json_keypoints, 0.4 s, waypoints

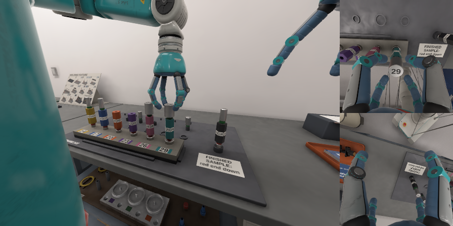R 417 45 1094, 0 0 -100, 0 100 0, 126, tips 0 -73 123, 72 0 123, 0 72 123, -72 0 123. L 336 309 1009, -2 0 -100, 97 -23 -1, 49, tips 0 31 123, 31 0 123, 0 -31 122, -31 0 123. Base. Head 50 18. Camera 137 72 1081, 61 73 -30, 77 -64 0
{"right": {"points": [417.2, 45.2, 1214.0, 416.9, -27.8, 1093.9, 416.9, 118.3, 1094.0], "thumb": [0.0, -72.6, 123.2], "index": [72.4, 0.0, 123.3], "middle": [0.0, 72.4, 123.3], "ring": [-72.4, 0.0, 123.3]}, "left": {"points": [337.5, 309.1, 1129.3, 369.4, 300.9, 1008.8, 302.0, 316.7, 1009.8], "thumb": [0.0, 31.4, 122.7], "index": [31.0, 0.0, 123.0], "middle": [0.0, -31.2, 122.4], "ring": [-31.1, 0.0, 122.7]}, "base": [0.0, 0.0, 0.000], "head": [0.872, 0.306]}

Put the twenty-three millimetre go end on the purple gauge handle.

{"right": {"points": [416.6, 45.0, 1214.2, 416.5, -27.9, 1094.2, 416.5, 118.2, 1094.3]}, "left": {"points": [385.1, 327.1, 1157.5, 417.6, 318.4, 1037.0, 348.8, 335.1, 1038.1], "thumb": [0.0, 31.6, 122.7], "index": [31.5, 0.0, 122.9], "middle": [0.0, -32.2, 123.4], "ring": [-31.4, 0.0, 122.6]}}
